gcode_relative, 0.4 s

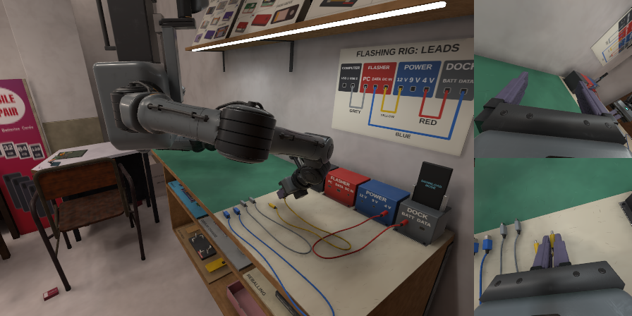R 466 -138 46, -26 64 -72, 92 38 0, 10. L 411 259 105, 98 -19 -7, -13 -87 47, 94. Base. Camera 255 -880 478, 6 93 -36, 100 -8 -3

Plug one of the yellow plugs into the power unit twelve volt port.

T1 G91 G1 X25.0 Y-11.3 Z28.1 A0.2 B0.2 C-15.4 S0.0
